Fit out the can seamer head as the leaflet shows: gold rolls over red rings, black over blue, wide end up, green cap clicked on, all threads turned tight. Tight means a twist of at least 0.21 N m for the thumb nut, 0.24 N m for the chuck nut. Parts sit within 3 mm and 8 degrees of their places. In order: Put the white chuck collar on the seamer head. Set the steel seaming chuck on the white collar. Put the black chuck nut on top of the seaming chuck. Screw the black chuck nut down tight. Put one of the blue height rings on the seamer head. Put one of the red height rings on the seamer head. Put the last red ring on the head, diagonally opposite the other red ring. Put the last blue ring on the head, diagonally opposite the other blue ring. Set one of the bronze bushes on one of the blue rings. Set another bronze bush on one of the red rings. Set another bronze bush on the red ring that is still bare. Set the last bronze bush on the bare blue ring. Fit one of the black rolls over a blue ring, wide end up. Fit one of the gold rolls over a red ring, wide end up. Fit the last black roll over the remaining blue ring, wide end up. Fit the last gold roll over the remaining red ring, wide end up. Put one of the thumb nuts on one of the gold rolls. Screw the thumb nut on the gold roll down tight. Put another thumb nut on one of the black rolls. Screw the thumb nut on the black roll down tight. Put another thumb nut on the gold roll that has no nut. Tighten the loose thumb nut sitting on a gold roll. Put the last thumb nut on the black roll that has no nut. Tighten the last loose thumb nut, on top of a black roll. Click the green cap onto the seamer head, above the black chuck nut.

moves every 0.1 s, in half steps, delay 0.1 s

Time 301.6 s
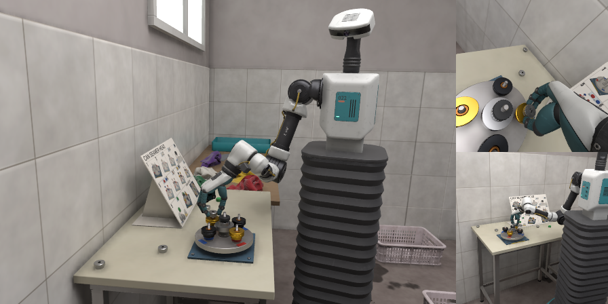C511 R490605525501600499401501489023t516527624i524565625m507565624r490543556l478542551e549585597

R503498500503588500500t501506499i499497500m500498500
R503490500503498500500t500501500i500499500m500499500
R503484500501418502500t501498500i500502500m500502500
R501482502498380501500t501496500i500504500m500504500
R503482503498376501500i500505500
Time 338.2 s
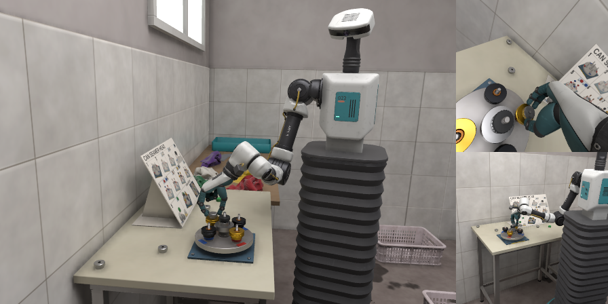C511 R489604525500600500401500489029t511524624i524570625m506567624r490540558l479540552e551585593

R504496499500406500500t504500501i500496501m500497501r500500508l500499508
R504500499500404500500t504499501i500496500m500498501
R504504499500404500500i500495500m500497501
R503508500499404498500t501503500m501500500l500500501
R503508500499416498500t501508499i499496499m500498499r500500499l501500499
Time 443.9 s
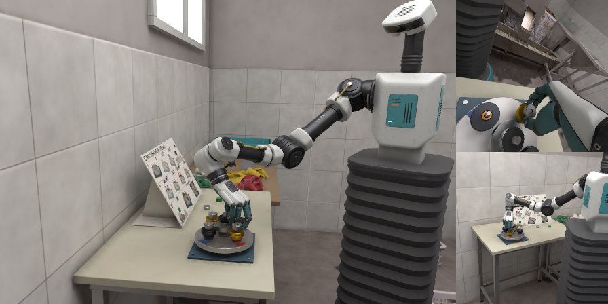C511 R509606501500600500580500439023t516529624i524566625m506567625r490540563l479539556e555558553

Rt499506499i500497500m500497500r500500497l500500498
Rm500497499r500500497l500500498
R504496500501526503500l500501498
R504496500501564503500t500507498r500501497
R504496501500594500500
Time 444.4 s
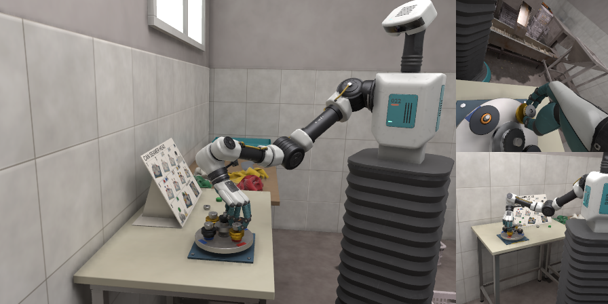C511 R509606501499600501572501430023t515528624i524565626m507567625r491540559l479540553e556559555

R504494501498604499500t501509498i499497499l500501499
R504496500500608500500t502510498m500496499r499501499l500501499
R504496500500610500500i499496499r499501499
R503496497499608502500i499495498m499495498l500501499
R503496499499610502500r500501499
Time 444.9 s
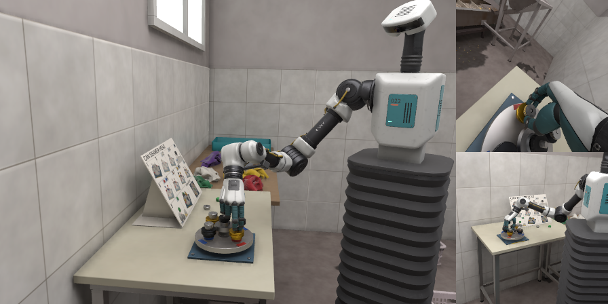C511 R509606501501600501488501401023t514529624i524566626m507568625r490542557l479541552e565571577

R503496499499612502500
R501496498501614503500
R501496498502616501500
R500496500502616501500
R500496500504620501500
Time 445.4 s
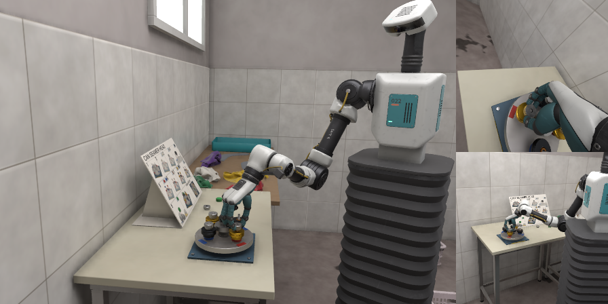C511 R510606501501600499407501464023t515529624i524566625m506567624r490542556l478542551e586583563

R500496500504624501500
R500496500504626501500
R502496501504626500500
R501496503503624499500
R501494503502598501500t501507498i499497499m500498499
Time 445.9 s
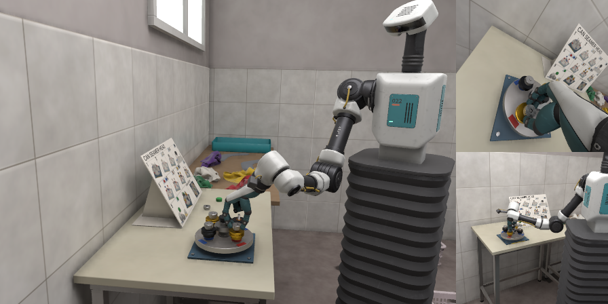C511 R509606500501600499418501557022t515529624i524566625m506566624r490542556l478542551e588577542

R501488503502510501500t500502500i500499500m500499500
R503484503500424500500t500499500i500502500m500502500
R505484504499382502500t500497500i500504500m500504500
R506486502499374502500t499497500i500505500m500505500
R504492500499374502500i500503500m500502500
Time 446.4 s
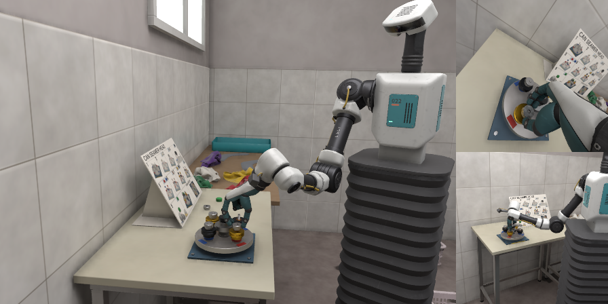C511 R509604501501600500406501533028t516525625i524568625m506569624r490542556l478542551e588578543

R501494498499374502500t500497499r500499502l500499501
R501496498498378499500t500498500i500501501m500500501r500498506l500499503
R503496497498382499500m501501501l501497504
R505496498498384499500i500501500l501498505
R507496499498386499500r500500502l500500503
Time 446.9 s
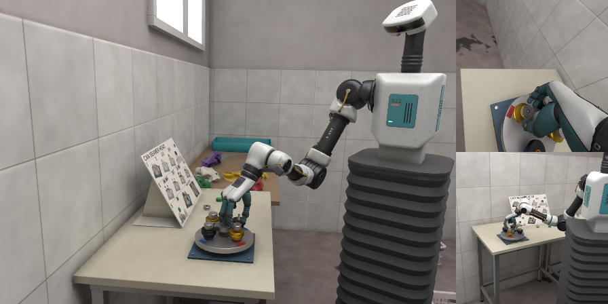C511 R509604501500600502425501434034t515522625i524571626m506571625r490540562l479539555e581581568

R504494500496386499500r500500502l500500503
R503494499496388499500r500500502
R503496499496390499500t500506500i500496500m500495500r500500503l501500503
R503498497496390499500
R503500499499392497500t500506500i500496500m500495500l500500501
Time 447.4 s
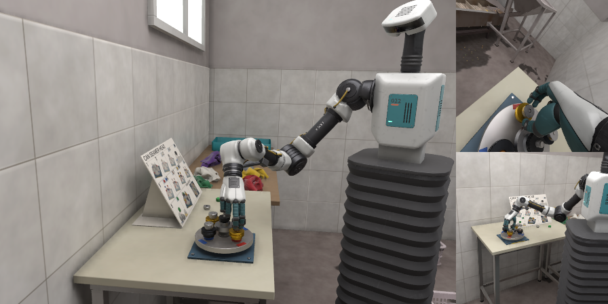C511 R509604501499600501512501401030t515525625i524570625m507569625r490540565l479539559e564570577

R503504499499394497500t500504500i500496500m500501500
R503506499498400499500t500501499i499500500m500498499
R504502500498456499500t500506499i499499500m500497499r500500499l500500499
R504498500500534500500t500510497i499497499m500494498r500500497l501500497
R503498503502588501500t500513497i500495499
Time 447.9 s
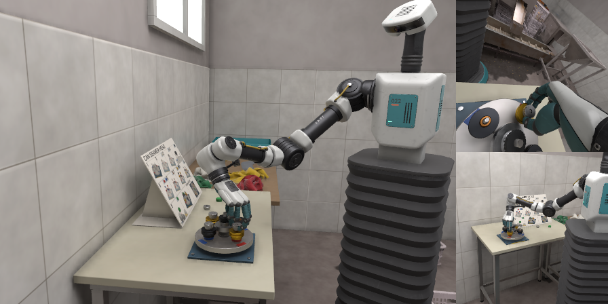C511 R509606501500600500570500429025t516528625i523567625m506567625r490540565l479539559e556560557

R506496502500606500500t501511497m500495498r500500497
R506496500500608500500i499495499m499493498r500500497l501500497
R505496498499610502500t503510498
R505498498499610502500t504510498r500500497
R503496497497612501500m500493498r500500497l500500498
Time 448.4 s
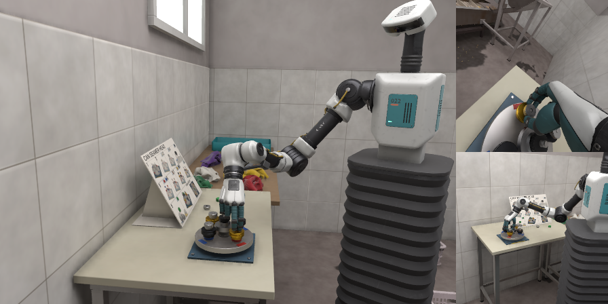C511 R509606501500600501478501403022t515529624i524567625m506567625r490540560l480539555e568574579

R503498497499614502500
R503498499499614502500
R503498499499616502500r500501498l500501498
R501498498502618501500
R501498498502622501500
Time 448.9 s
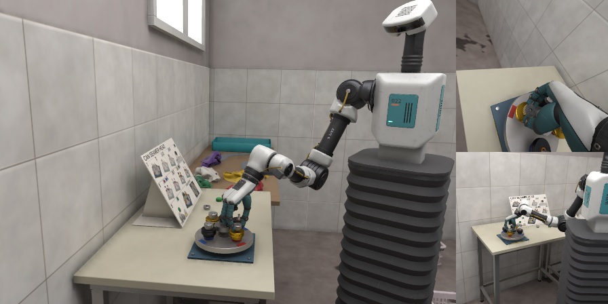C511 R509606501501600500410501456022t516529625i524567625m506566625r491540557l479540552e583582568

R501498498502626501500t500511497r499501499l500501499
R501498498502628501500
R500498500504626501500
R500498500504626501500m500496499r500502499l500501500
R502496501504610501500
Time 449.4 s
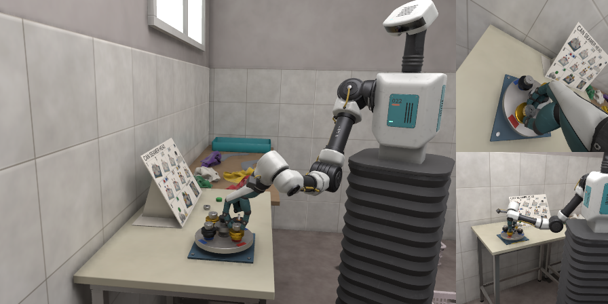C511 R509606500501600499419501558023t516528625i523566625m506565625r490541556l478541551e587577542

R501496503502564501500
R503496503
R503496503
hold
R501496503502498501500t502511497i499497499
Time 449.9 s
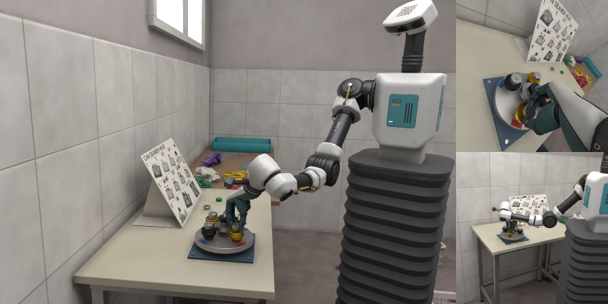C511 R509606500501600500447501585023t515528625i523566625m506566625r490543556l478542551e582569532

R502492501500462500500t501504499i500499500m500498500
R502488501499414502500t500499500i500501500m500501500
R502484501499384502500t499497500i500503500m500503500
R502482501499376502500t499495500i500505500m500505500
R502488501499374502500t499495500i500505500m500505500r500499504l501498502
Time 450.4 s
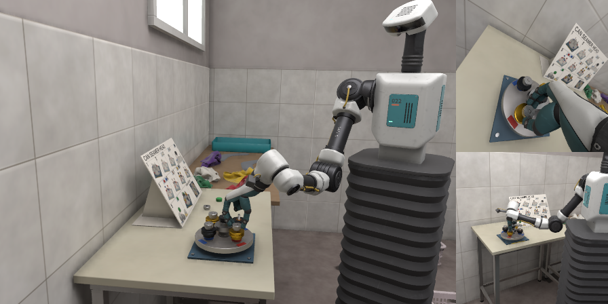C511 R509604501501600501405501531029t515525625i523569625m506569625r490543556l478542551e588579546

R504494501497374501500i500502500r500499503l501497503
R504496500497378501500t500499500r500498507l501498506
R503496499498384499500r500499504l500499505
R503496499498386499500
R503496499498386499500r500500502l500500502
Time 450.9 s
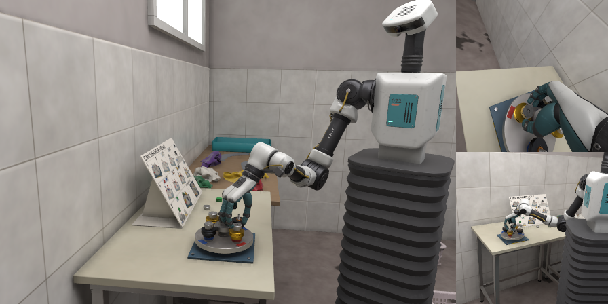C511 R509604501500600501420501440035t515522625i523571625m506572625r490541562l479539557e583582567

R504496500498386499500l500500502
R503496499498390499500r500500502
R501496498499392497500t500506500i500496500m500495500r500499502
R501498498499392497500
R501500498497392497500t500506500i500496500m500495500
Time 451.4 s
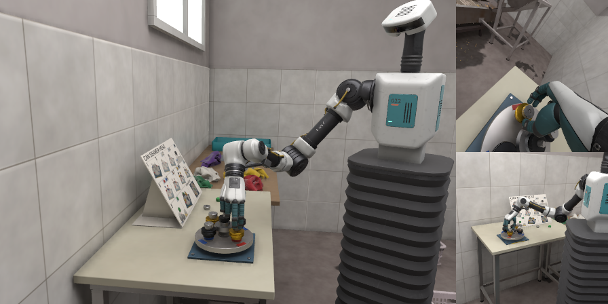C511 R509604501499600502505502400030t515525625i523569625m506570626r490540565l478539559e565572577

R503502499497394497500t500504500i500496500m500495500r500500501
R502504501499398497500t500501499i501500500m500499499
R502504501500428500500t500506498i500499499m500498498r500501500
R504500500500502500500t500510497i499496499m500497498r500500497l501501498
R506498502500570500500t500512497i499495499m500496499
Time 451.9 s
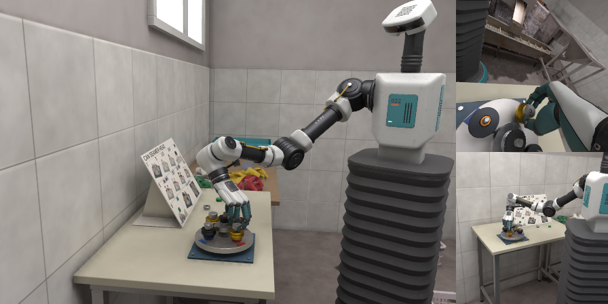C511 R509606500500600500573500431024t516527624i524567625m506566624r490540566l478539559e556560557

R507496505500600500500r500500497l501501497
R506498502500608500500m500496499r500500497
R505498498500610500500t503510498r500500497l500500498
R505498498500610500500m500494498r500500497l500500498
R503498497500612500500r500500497l500500498
